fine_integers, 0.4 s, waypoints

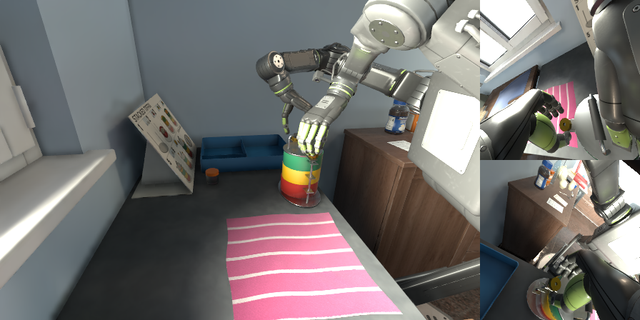R 414 -206 186, 5 1 -100, -98 -18 -5, 37, tips 15 21 124, 21 73 125, 4 73 125, -13 73 121, -28 75 109. L 371 -61 187, -3 -2 -100, -76 -65 4, 37, tips 15 -21 124, 21 -73 125, 4 -73 125, -13 -74 122, -27 -76 109. Base. Camera 456 565 420, 17 -90 -41, -98 -18 -1
41374,-20630,18594,-23839,19821,-512,3718,1499,2089,12397,2128,7299,12544,353,7316,12546,-1255,7304,12115,-2801,7511,10902,37127,-6134,18663,28244,-13038,-315,3729,1518,-2062,12419,2061,-7295,12528,381,-7286,12502,-1250,-7401,12173,-2723,-7595,10948,0,0,0

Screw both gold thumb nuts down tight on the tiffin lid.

41423,-20639,18433,-23826,19836,-492,2955,1499,2439,12397,2127,7044,12544,354,7068,12544,-1255,6804,12115,-2701,6961,10902,37056,-6281,18436,28140,-13017,-456,3049,1518,-2412,12419,2061,-6945,12528,381,-6987,12502,-1250,-6851,12173,-2723,-7145,10948,-9,-9,4
